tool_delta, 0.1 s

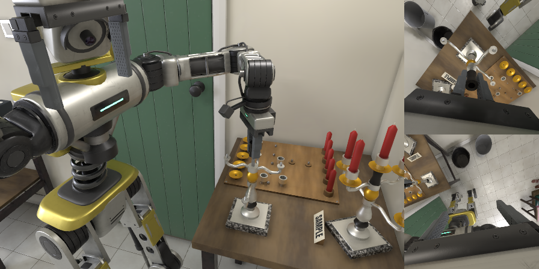R -143 116 349, 0 100 0, -46 0 -89, 110. L 121 413 631, 0 100 0, -20 0 98, 22. Base. Camera 648, -2 50 87, 100 3 0

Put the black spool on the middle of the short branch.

L500500511500500500494 B500500500
